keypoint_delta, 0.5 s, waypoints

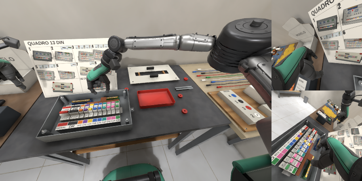R -158 313 295, 0 100 -7, -98 -1 -18, 24, tips 15 20 125, 15 73 126, 6 44 74, -10 40 66, -22 39 60. L -503 276 307, 0 100 0, 69 0 -72, 32, tips 15 -14 125, 15 -79 125, 6 -44 74, -10 -40 66, -21 -39 60. Base. Head -9 38. Camera 426, 2 72 70, 100 -2 0

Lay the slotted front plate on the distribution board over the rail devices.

R500494500504500501496500499t500500500i500503500m500500499r500500499l500500500 L500500499496501503502501497t500500500i500500500m500500499r500500500l500500500 B500500500 E500500
